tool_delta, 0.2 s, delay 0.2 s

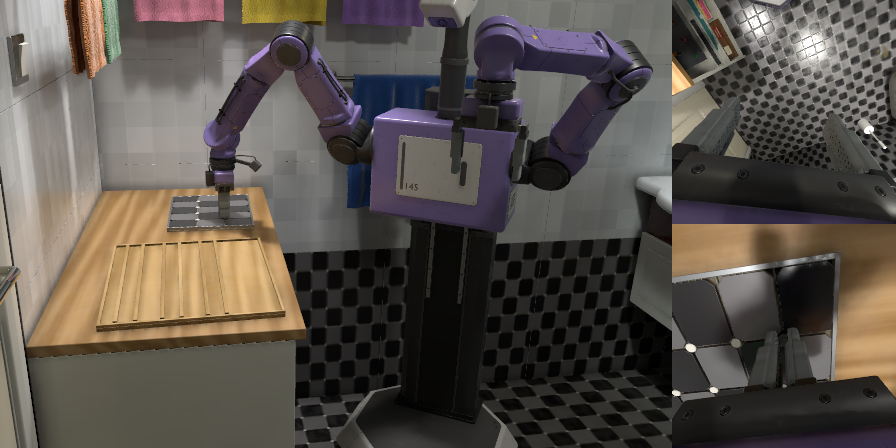R -287 565 1711, 0 100 0, 23 0 -97, 11. L 268 279 1121, 0 100 0, 92 0 -39, 94. Base. Camera 597, 1 33 95, 100 -3 0

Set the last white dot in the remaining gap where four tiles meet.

R500500506500500501511 L500500500 B500500500
